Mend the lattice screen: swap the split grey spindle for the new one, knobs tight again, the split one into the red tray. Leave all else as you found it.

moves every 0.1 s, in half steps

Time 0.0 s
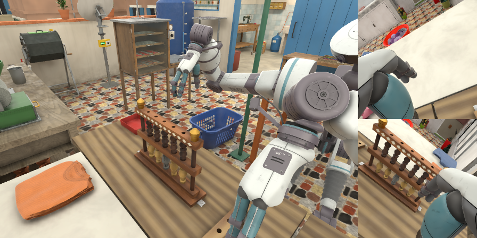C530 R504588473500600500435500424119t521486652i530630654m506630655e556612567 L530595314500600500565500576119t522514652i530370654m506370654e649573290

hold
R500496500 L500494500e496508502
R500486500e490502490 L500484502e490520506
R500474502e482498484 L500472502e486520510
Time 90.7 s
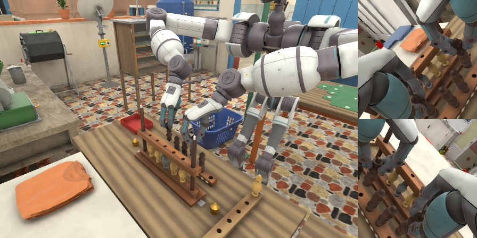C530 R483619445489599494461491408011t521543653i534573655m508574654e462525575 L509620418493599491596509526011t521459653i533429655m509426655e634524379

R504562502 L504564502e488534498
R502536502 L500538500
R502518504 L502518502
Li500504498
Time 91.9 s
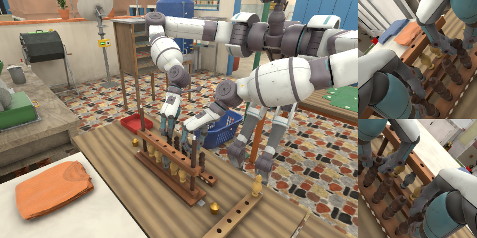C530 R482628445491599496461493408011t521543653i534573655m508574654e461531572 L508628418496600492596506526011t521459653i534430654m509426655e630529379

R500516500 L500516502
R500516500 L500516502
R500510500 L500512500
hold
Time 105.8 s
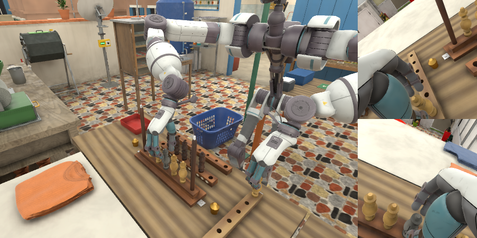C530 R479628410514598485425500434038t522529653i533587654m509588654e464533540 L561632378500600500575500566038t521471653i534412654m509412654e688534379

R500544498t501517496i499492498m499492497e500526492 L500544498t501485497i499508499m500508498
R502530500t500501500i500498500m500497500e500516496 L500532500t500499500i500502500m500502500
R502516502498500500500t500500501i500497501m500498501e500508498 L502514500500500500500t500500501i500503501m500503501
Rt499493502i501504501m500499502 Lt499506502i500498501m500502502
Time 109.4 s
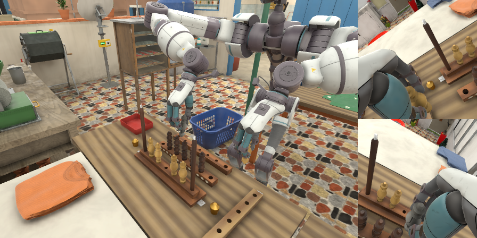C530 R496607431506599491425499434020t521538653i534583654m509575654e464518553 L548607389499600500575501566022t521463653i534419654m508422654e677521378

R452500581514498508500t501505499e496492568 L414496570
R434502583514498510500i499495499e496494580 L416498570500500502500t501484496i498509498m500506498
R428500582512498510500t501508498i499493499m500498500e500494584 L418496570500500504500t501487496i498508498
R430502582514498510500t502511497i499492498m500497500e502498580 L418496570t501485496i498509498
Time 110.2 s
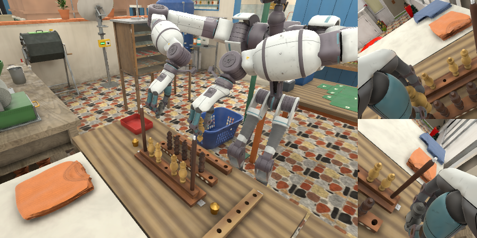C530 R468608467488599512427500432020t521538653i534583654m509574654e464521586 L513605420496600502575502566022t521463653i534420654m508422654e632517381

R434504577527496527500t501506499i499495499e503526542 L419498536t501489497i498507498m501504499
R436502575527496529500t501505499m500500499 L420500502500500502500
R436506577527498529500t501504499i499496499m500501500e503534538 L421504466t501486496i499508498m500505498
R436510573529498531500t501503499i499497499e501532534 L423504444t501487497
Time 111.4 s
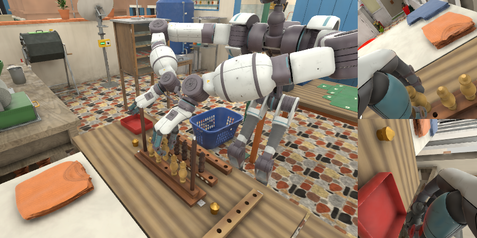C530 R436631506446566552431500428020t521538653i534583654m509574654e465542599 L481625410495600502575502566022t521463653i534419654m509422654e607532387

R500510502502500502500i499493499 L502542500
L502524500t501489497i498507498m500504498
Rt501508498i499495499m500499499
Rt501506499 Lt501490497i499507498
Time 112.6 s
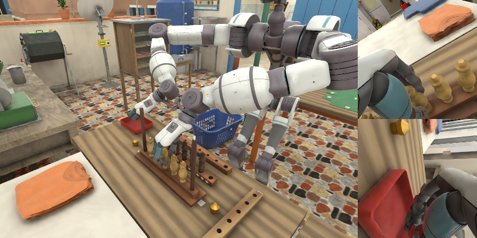C530 R433642507446565553430500428020t521538653i534583655m509575654e465549597 L482636409495600504575501566023t521463653i533419655m509421654e606539387

R494528498t501506499i499495499m500498500e498506492 L498512498500500500500
R498522500t501504499m500499500e498504494
R498512498t500503499i500496499e500506496 Lt501486496i499508497
R498506498t500503499i500497499m500501500
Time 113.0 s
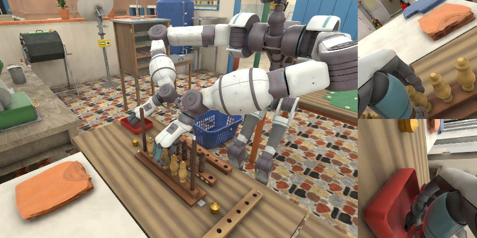C530 R432646507445566552431499428021t521537653i534583655m509575655e464550596 L481636409495600504575501566022t521463653i534420654m509422654e606539387

Rt500502499
Lt502482495i498510498m500506498
Rt501502500 Lt502479494i498511497m499508498
Rt501505499i499496499m500498499 L500502500t502478493i498512496m499508497
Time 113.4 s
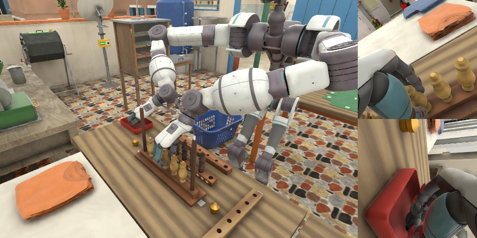C530 R432646507445566552431499428022t521537653i534583655m509576655e464550596 L481636409495600504575501566022t521463653i534420654m509422654e606539387

Rt501508499i499495499m500497499 L500494500t502479493i498512496
Ri499496499m500498499 L500486500t502480494i498511497m500507497
Rt501506498 L500478500
Rt501504499m500499500 L502480500
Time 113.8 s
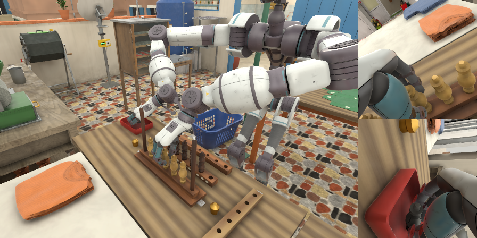C530 R432647507445566552431500428021t521538653i534583655m509575654e464550596 L481634409495600504575501566022t521463653i534419654m509422654e606538387

Rt501503499i500497499 Lt502484495i498510497m500506498
Lt501488497i499508498m500504499
hold
Rt501505499
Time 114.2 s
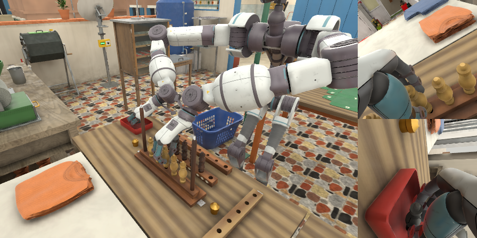C530 R432646507445566552431500428021t521537653i534583654m509575655e464550596 L481632409495600504575501566022t521463653i534419654m509422654e606537387

Ri499496500 L498504498
Rt501506499 L498512496500500502500e498504500
Ri499496499 L498514496498502504500e498508500
Rt500504499i500497499 L498510498t501489497i498507498m500503499e500506500
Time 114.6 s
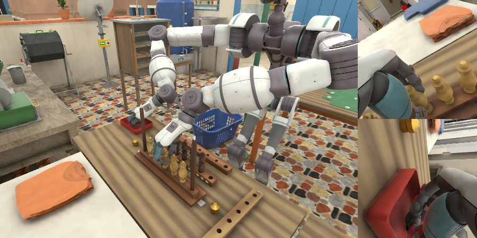C530 R432647507445566552431500428021t521537653i534583655m509575655e464551596 L481635409494600504575502566022t521463653i534419654m509422654e606538387

Rt500503499m500500499 L498506498e500504500
Rt500502500 L500512498t502488497m500504498e500504500
Ri499498500 L500518500i499508498
Rt501504499i499497499 L500518498t502486496i499509498m500505498
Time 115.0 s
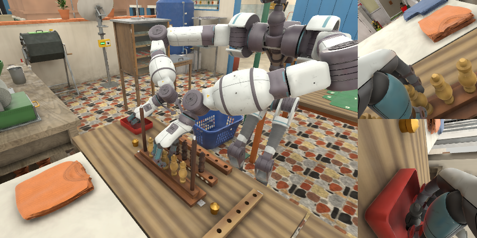C530 R432646507445566552431499428022t521536654i534583655m509575654e464550596 L481636409493600504576503565022t521464653i533419654m509422654e606539387

Rm500500501 L500522498t502482495i499510497m500506498
Rt501503499 Lt502478493i498512496m500507497
Rt501504499 Li498514496m500506498
Rt501506499i500496499m500498499 Lt501489497i500506499m500505498
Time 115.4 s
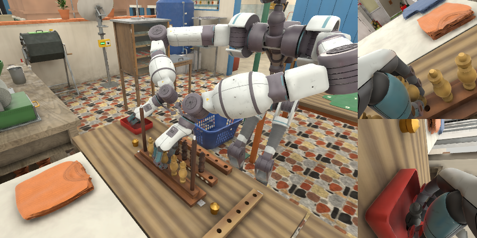C530 R432647507445566552431500428022t521537653i534583655m509575655e464550596 L481639408494600504576503565004t521451649i532425652m509428651e606541387

Lt501498500i500503500m500501500
Lt501502501i500501500m500498501
Rt501504499i499497500m500499500 Lt501506502i500499500m500496502
Rt500501500i500499500m500500501 L500496500i500501500m500497502
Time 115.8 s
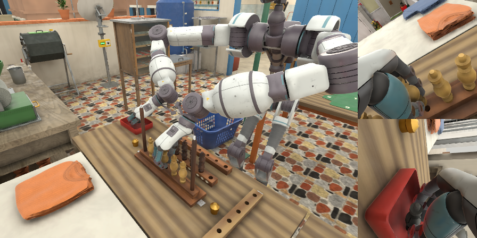C530 R432646507445566552431499428021t521537653i534583655m509575654e464550596 L481639409493600503576503565007t522454651i533425653m509427652e606541387

R500498500t500499500i500500499m500501500 L502492502498498500500t500504502i500500501
Ri500500499 L504492508490498502500t499503501i500499501m500497501
Rt500499500i500501500m500502500 L506498514484500502500
Rt500499500i500502500m500502500 L506502514486500502500t500502500i500498500
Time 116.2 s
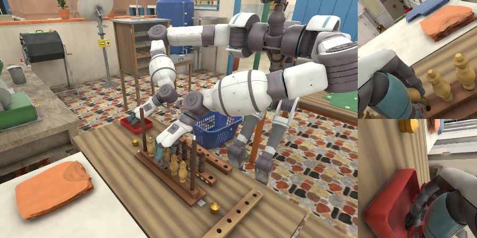C530 R432646507445566552431500428024t521536653i534584654m509576655e465550596 L482637410492600497575508566014t521458652i533424654m509424654e605540387

R500500500m500502500 L504504510490500502500m500499500
R500490500t500495500i500505500m500508500 L502504506494500500500t500502500m500499500
R502476498496498498500t500492500i499507501m500511500
R508462492490496496500t500491500i499508500m500511500 L500498500
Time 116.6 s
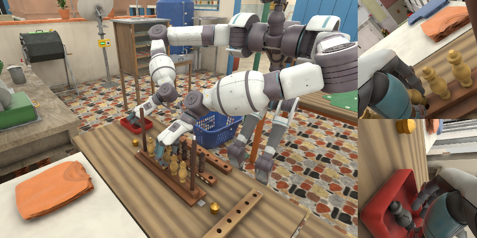C530 R432644506445567551432499427035t521531653i534589655m509584655e465550597 L482638411492599492575511565018t521461652i533423654m509423654e604540388

R516458488484494494500i500504500m500507500
R529470475476490491500i500501500 Lt500499500
R537486463470486489500i500499500e509494528
R543494457468484487500i500498500 Lt500498500i500501500
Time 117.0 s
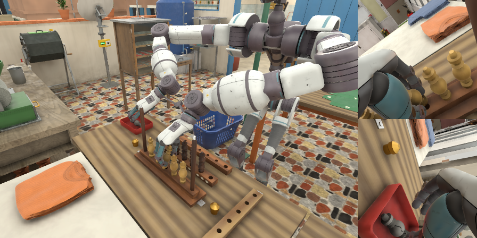C530 R438638501446577535437490423046t521525653i534593655m509591655e467548605 L482638411492599492575511565018t521460652i533423654m509422654e604540388

R543496453468484485500i500498500 Lt500499500
R545498455466482483500 Lt500498500i500502500m500504500
R545498457466480483500 Lt500499500
R543496457468480483500 Lm500503500
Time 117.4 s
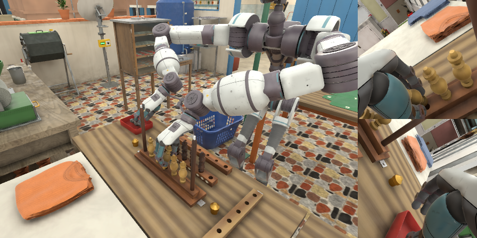C530 R447637489452587509445478419045t521525653i534591655m509591655e469549611 L482638411492599492575511565015t521460653i533424654m509425654e604540388

R543498457470480483500 Lm500501500
R541500455470478483500e508504518
R541502455470476483500e506502516
R539500457470476481500 Le496496502
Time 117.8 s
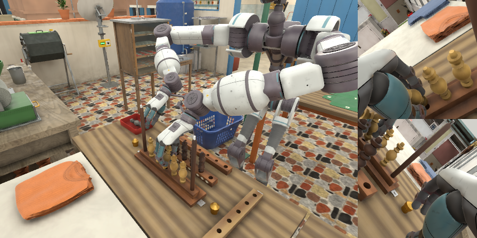C530 R457637478463591483455466417045t521525653i534591655m509591655e471550614 L482638411492599492575511565015t521460653i533424654m509425655e604541388

R539500459470478481500 Lt500500501
R535500463474478483500
R531504469478480485500
R521502476484486490500 Lt500499499
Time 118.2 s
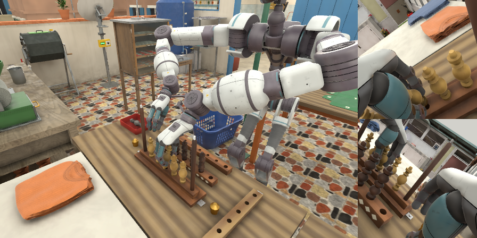C530 R465637469477589461464455418045t521525653i534591655m509591655e472553616 L482638411492599492575511565016t521461654i533424654m509425655e604540388

R512502484492490494500
hold
R502500498498498498500 Li500499500
Li501500500
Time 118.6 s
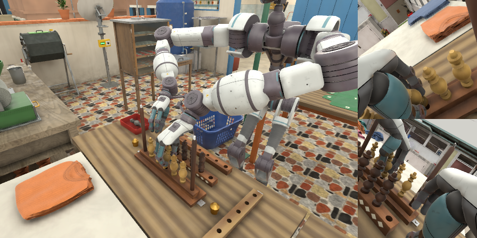C530 R467637467482588457466453418045t521525653i534591655m509591655e472554616 L482638411492599492575511565015t521460653i533424654m509425655e604540388

hold
Lt500498500i500501500
Lt501495499i499503500m500503499
Lt501492498i499504499m500504498
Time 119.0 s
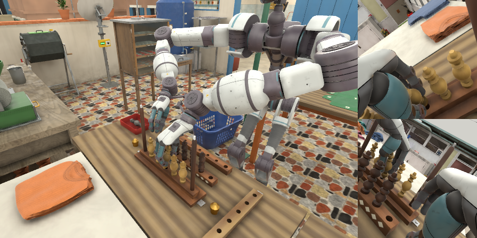C530 R467637467482588457466453418045t521525653i534591655m509591655e472554616 L482638411492599492575511565013t522459653i534424655m509426654e604540388

Lt501491498i499505499m500505498
hold
Lt500497499
Lm500501500
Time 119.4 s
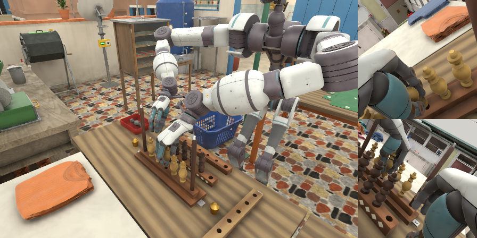C530 R467637467482588457466453418045t521525653i534591655m509591655e472554616 L482638411492599492575511565004t522453652i533427654m509430653e604540388

Li500503499
hold
Lt500497500
hold
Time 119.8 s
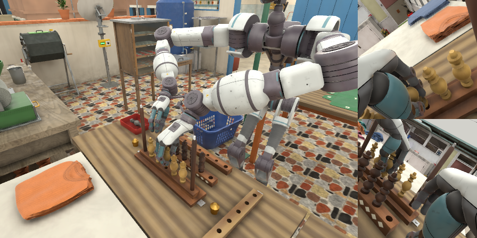C530 R467637467482588457466453418045t521525653i534591655m509591655e472554616 L482638411492599492575511565005t522454652i534428654m509430653e604540388

hold
L500502500498500498500t501496499i499503499m500502500
L498502500494498496500
L496504502490498492500
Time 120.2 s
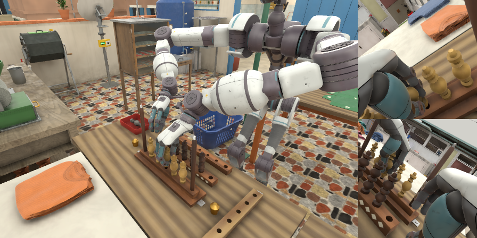C530 R467637467482588457466453418045t521525653i534591655m509591655e472554616 L482638411493599490575511565004t522453652i534428654m509430654e602540389

L496504502488498490500i499504499m500502499
L496504502490498490500
L498502500494500494500
R500500500 L498500500496500496500
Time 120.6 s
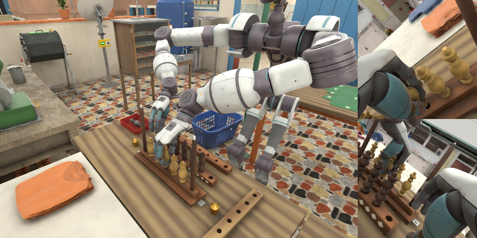C530 R467637467482588457466453418045t521525653i534591655m509591655e472554616 L482639411500599484575511565004t522453652i533428654m509431653e597539391

hold
hold
hold
L502502502500500502500
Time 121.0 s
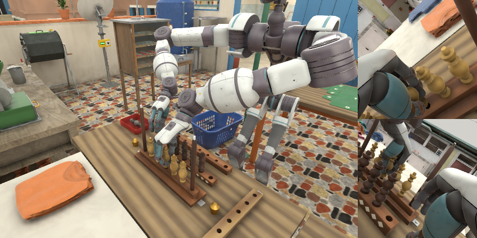C530 R467637467482588457466453418045t521525653i534591655m509591655e472554616 L481639411500599483575511565004t522453652i533428654m509431653e596538392

L502502502498500504500e498494502
L500506502e494498504
L498506502
L500512502
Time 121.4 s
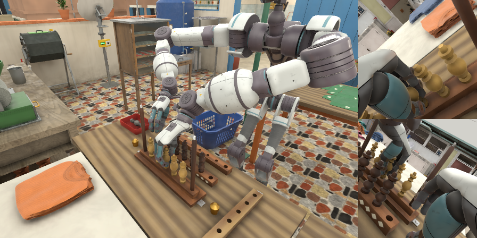C530 R467637467482588457466453418045t521525653i534591655m509591655e472554616 L482640411499598482575513565004t522453652i533428654m509431653e596539392

L500510500
L500512500
L500510500
L500506500
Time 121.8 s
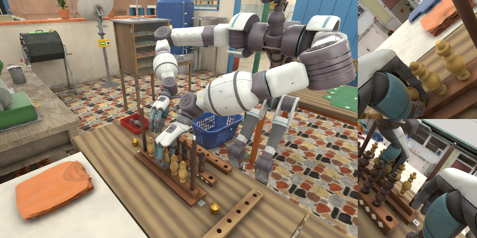C530 R467637467482588457466453418045t521525653i534591655m509591655e472554616 L482642411499598482575513565003t522453652i533428654m509431653e596540392

hold
hold
Rt500497500i500503500m500503500 Lt501498500i500502500m500501500
Lt499500500i500499500m500501500
Lt500501500m500499500
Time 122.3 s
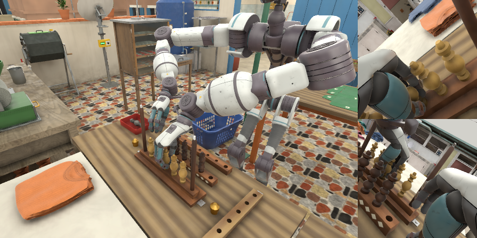C530 R467637467482588457466453418050t521523653i534593655m509593655e472554616 L482642411499598482575513565005t522454652i534427654m509431654e596540392

Li500499500
Lt500501500i500499500m500498500
Lt500501500i500499500m500498500
Lt500506500i500495500m500494500
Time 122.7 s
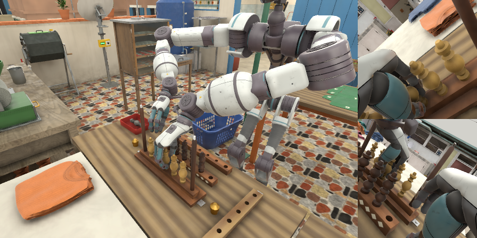C530 R467637467482588457466453418051t521523653i534594655m509594655e472554616 L482642411499598482575513565008t522456652i534426654m509428653e596540392

Lt500510500i500491500m500489500
Lt500513501i500488500m500487501
Lt500513501i500488500m500487501
Lt500513501i500489501m500488501
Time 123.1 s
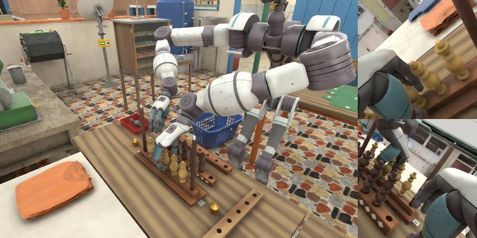C530 R467637467482588457466453418051t521523653i534594655m509594655e472554616 L482642411499598482575513565038t522470653i534412654m509413654e596540392

Li500493500
hold
Li500499500
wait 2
R500496500t500499500i500501500m500501500 L500494500t500501500i500499500m500499500
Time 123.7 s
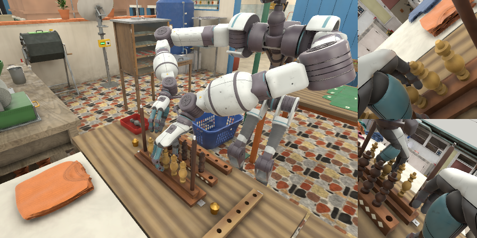C530 R467637467482588457466453418051t521523653i534594655m509594655e472554616 L482642411499598482575513565050t522477654i534406655m509407655e596540392

R500490500 L500482500
R502476498500502500500 L500460500
R504462498502502498500 L500436500e508456498
R512452496506504496500 L506414502502502500500e518442494
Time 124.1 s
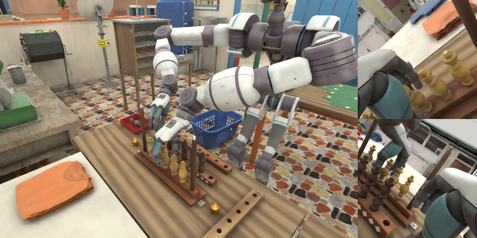C530 R467632467482589457465454419052t521522653i534594655m509595655e472552617 L481634411499598482575513565052t521478654i534405655m509406655e597535392

R526452493510506494500 L516400504504502500500e534434489
R544464487514508490500 L536404511506504500500e552440481
R558474481518512488500 L558416517508506500500e569446476
R568484480522514487500 L579448526512510500500e583464470
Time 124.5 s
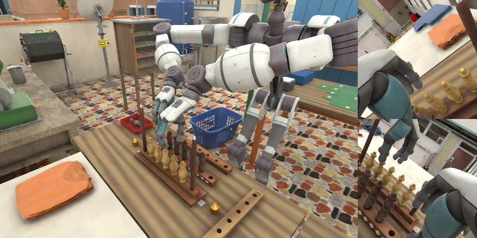C530 R475624465486593467457464417052t521522653i534595655m509595655e469547611 L489615414498599485577511563052t521478654i534405655m509406655e608523388

R573488478522514485500 L593474530514512502500e593482466
R575490478522514485500e474474413 L603498534516512502500e599498466
R572494480522514483500e476472411 L607510536516510500500e597508468
R566502480520514482500e482482410 L603522534516510500500e593516472
